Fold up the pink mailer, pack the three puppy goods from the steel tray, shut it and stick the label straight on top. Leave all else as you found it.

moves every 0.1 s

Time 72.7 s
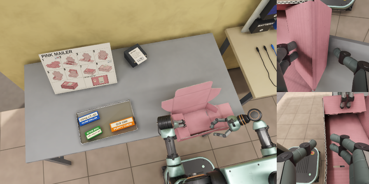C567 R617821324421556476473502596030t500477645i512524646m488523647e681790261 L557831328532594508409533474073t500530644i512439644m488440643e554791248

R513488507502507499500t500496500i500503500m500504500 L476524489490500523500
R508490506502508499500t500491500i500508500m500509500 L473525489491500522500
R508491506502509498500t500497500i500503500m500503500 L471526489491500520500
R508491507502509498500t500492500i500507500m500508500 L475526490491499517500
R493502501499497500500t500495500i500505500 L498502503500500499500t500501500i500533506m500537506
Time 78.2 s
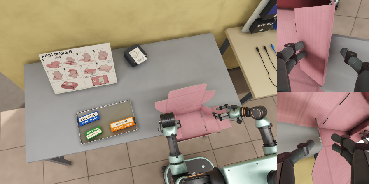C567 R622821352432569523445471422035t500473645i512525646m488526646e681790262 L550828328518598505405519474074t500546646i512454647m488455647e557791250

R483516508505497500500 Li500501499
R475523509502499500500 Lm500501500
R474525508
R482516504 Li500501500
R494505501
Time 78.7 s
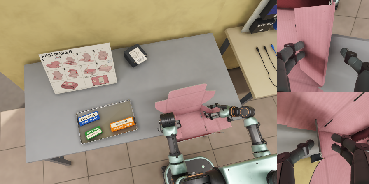C567 R611831356431568525447475419035t500473645i512525646m488525646e668790264 L550828328518598505405519474074t500546646i512454646m488454646e557791250

hold
hold
Li500502501
hold
Lm500502501
R501499499
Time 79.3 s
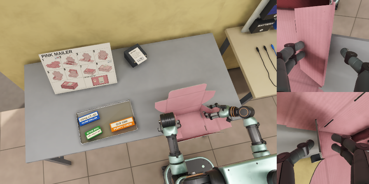C567 R611831356431568525447475419035t500473645i512525646m488525646e668790264 L550828328518598505405519474074t500546646i512455647m488455646e557791250

hold
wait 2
R499499499t500504500i500496500m500496500
R498499500499501499500
Rt500504500i500496500m500496500
Rt500504500i500496500m500496500
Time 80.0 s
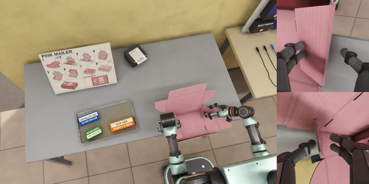C567 R611831356432569525446475420028t500477645i512522646m488522646e667790264 L550828328518598505405519474074t500546646i512455647m488455647e557791250

Rt500504500i500496500m500496500
Rt500504500i500496500m500496500
Rt500504500i500496500m500496500
Rt500504500i500496500m500496500
Rt500504500i500496500m500496500
R500500498501500501500t500504500i500496500m500496500 Lm500501500
R500501495507502502500t500504500i500496500m500496500
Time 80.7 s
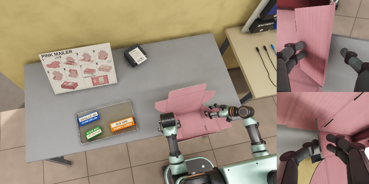C567 R611831356432568525446475420013t500485645i512514646m488514646e667790264 L550828328518598505405519474074t500546646i512455647m488455647e557791250

R501504491514503503500t500504500i500496500m500496500 Li500501500
R501508489517504504500t500504500i500496500m500496500
R500511489517505504500t500499500i500496500m500496500
R500508493511504502500i500496500m500495500
Ri500496500m500495500
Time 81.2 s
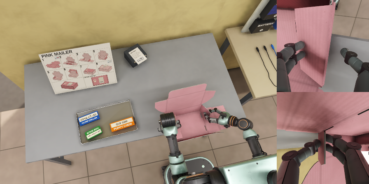C567 R611835352431556545441492419005t500487645i512509646m488509646e667788249 L550828328518598505405518474074t500546646i512455647m488455646e557791250

Rt500499500i500495500m500495500 Lm500501501
Rt500507498i500496498m500497498
Rt500517493i500490495m500490495
Rt500525487i500484491m500484491
Rt500524486i500481489m500484491
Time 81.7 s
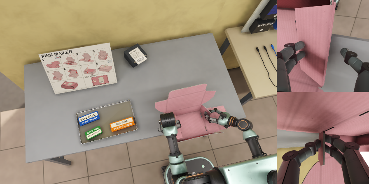C567 R611835353431556546441493420000t500490644i512506646m488503645e667788249 L550828328518598505405519474074t500546646i512455647m488455647e557791250

Rt500523487
Rt500511495i500490496m500492496
Rt500499500i500500501m500501500
Rt500498500i500502500m500502500 Lm500501500
Rt500497500i500503500m500503500
Rt500497500i500504499m500504500
Rt500494500i500508500m500509501
Rm500509501
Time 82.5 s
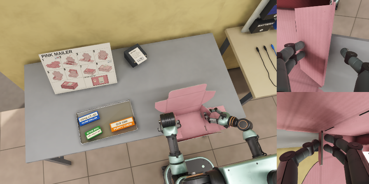C567 R611835353431556546441493420011t500483645i512512646m488510645e667788249 L550828328518598505405518474074t500546646i512455647m488454647e557791250

Rt500496501i500506501m500508501
Rt500498501
Lm500502500
R500498501497499500500t500499500
R500495503492498498500
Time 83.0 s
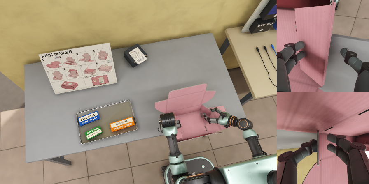C567 R611835353431557543442490419019t500480646i512516647m488516646e667788250 L550828328518598505405518474074t500546646i512455647m488455646e557791250

R500492505488498496500
R499491506486498496500
R499492506486498496500t500502500
R499493505487498496500
R500494504491498497500t500502500
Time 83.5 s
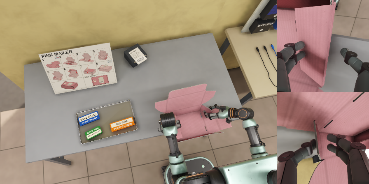C567 R611831356434570526443476421018t500481645i512516647m488516646e665790261 L550828328518598505405518474074t500546646i512455647m488455646e557791250

R500497501495499498500
hold
R500499499500500500500i500499500
Rt500505500i500495500m500496500 Li500501500
hold
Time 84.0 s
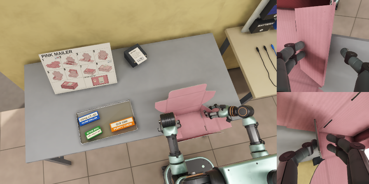C567 R611831356434572524443474422014t500484646i512514647m488515646e665790264 L550828328518598505405518474074t500546646i512455647m488455646e557791250

Rt500505500i500494500m500496500
Rt500505500i500494500m500496500
Rt500505500i500494500m500496500
Rt500505500i500494500m500496501
Rt500506500m500496501
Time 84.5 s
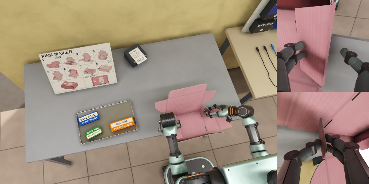C567 R611831356434572524444474422002t500490646i512507647m488509647e665790264 L550828328518598505405518474074t500546646i512455647m488455646e557791250

Rt500500499i500499499m500495500 Lm500501501
Rt500507497i500493497m500496498
Rt500517491i500485493m500489494
Rt500526485i500479489m500483490
Rt500527483i500478488m500482490
Rt500526484
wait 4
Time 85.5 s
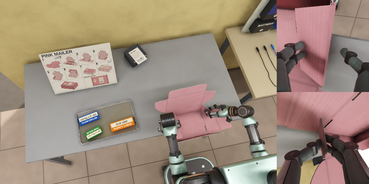C567 R611831356434572524443474422000t500492645i512506647m488506646e665790264 L550828328518598505405518474074t500546646i512455647m488455647e557791250

hold
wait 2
R500500498503501501500
R500501495506501501500 Lm500502500
R500502493508501502500
R501503493510501502500
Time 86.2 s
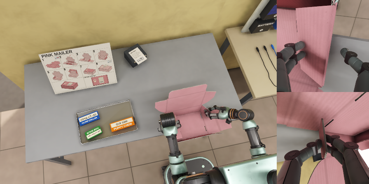C567 R611831355433568531443480421000t500492645i512506647m488506646e665790259 L550828328518598505405518474074t500546646i512455647m488455647e557791250

R501505494510500502500 Lm500501500
R501506495510500502500
R501507495509500502500
R501509495509500503500
R501508497507500502500
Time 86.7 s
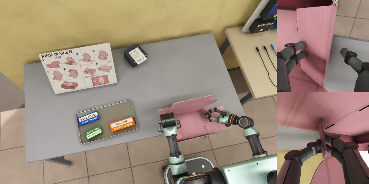C567 R611833353431558542443491418000t500492645i512506646m488506646e667788251 L550828327517598505405518474073t500546646i512455647m488456647e557791250

hold
R500506498 Li500499500m500499500
hold
hold
Li500501500
L501501500501501498500t500498500i500502500m500502500
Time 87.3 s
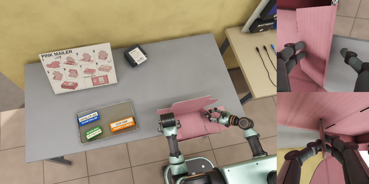C567 R611833353431557543443493418000t500492645i512506646m488506646e667788250 L550828327518598505405518474074t500546646i512455646m488455646e557791250

L502503500503502495500t500494500i500505500m500505500
L502505500504502493500
L502505501505502492500t500494500i500505500m500505500
L501506500504502493500t500495499i500506500m500506500
L501506500503502494500t500495499i500506500m500506500
